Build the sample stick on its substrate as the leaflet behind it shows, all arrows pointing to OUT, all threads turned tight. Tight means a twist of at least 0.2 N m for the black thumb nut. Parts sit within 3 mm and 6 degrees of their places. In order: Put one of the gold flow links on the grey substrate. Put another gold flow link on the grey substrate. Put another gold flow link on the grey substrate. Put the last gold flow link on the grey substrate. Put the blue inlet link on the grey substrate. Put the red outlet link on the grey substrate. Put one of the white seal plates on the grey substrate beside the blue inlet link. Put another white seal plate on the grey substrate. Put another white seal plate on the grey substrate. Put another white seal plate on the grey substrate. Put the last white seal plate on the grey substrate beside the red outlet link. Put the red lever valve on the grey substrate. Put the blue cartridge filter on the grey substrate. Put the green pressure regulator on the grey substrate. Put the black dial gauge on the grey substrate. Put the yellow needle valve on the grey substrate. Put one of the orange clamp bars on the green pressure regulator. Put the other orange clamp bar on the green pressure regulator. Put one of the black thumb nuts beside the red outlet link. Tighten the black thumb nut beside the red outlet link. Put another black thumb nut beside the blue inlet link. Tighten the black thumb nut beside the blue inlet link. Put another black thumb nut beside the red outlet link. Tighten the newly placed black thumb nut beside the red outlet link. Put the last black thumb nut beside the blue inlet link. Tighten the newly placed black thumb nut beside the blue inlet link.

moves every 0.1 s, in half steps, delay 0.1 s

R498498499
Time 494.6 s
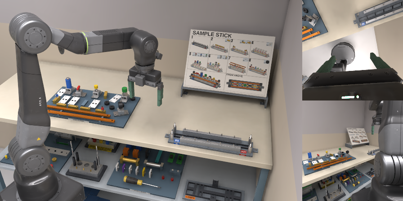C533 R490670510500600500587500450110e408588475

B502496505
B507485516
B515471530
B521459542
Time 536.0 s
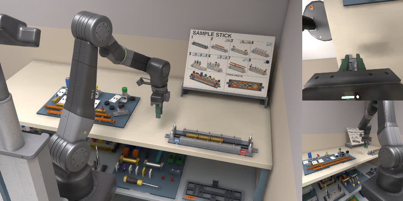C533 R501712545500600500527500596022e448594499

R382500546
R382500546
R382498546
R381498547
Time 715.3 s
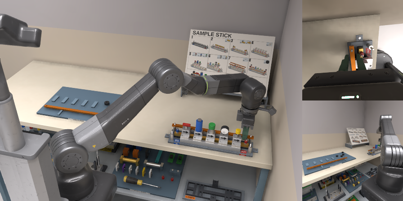C533 R595724520500600500472500404019e508638501

hold
hold
R497478498
R497458498
R498434499
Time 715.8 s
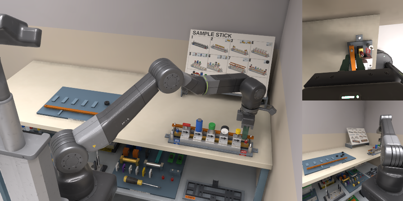C533 R595721520500600500472500404019e507637501

R496418500500500500506
R482414503
R459426510
R425442520
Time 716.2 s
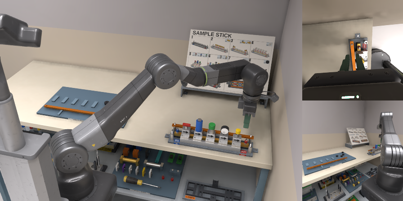C533 R592705521500600500472500404019e501629500

R395458531
R379476535
R373492536
R372502538
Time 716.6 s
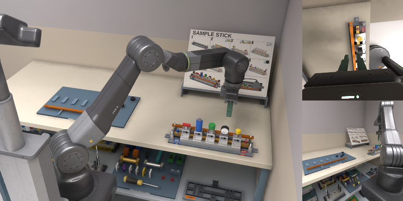C533 R573697527500600500472500404025e487614500

R372506538
R373508536
R372510535
R371510537
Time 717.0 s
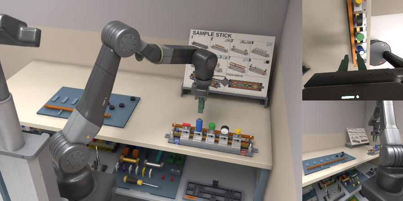C533 R541699536500600500472500404025e464600499

R372510538
R373510536
R373510536
R372510538
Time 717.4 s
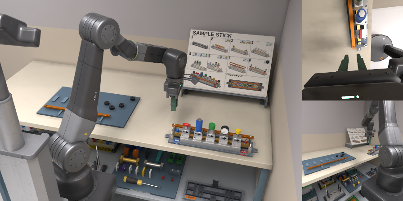C533 R513702545500600500472500404025e448594498

R372512538
R372512538
R374510539
R374510539
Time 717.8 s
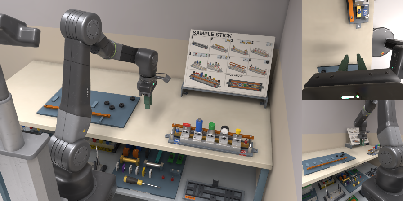C533 R489705553501600500472500404025e439591497

R374510539
R373512536
R372512538
R374512539
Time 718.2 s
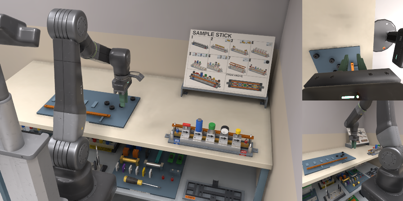C533 R457708562501600500472500404025e427590497

R374512539
R374512539
R373510541
R375510542
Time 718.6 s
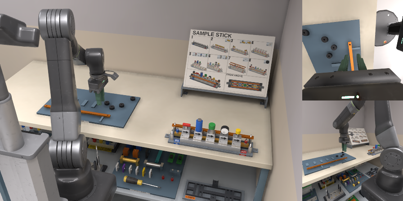C533 R430710571501600500472500404025e417592502

R375512542
R373512541
R373514541
R376518540
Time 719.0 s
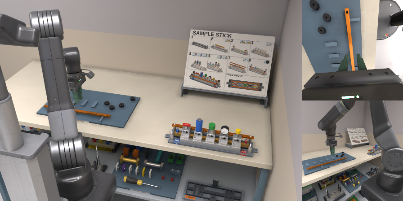C533 R402713579501600500472500404025e406596510

R379524539
R388530535
R403536530
R436536522
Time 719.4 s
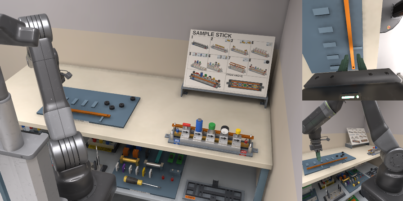C533 R379718586501600500472500404025e396601517

R468532514
R490518505
hold
hold
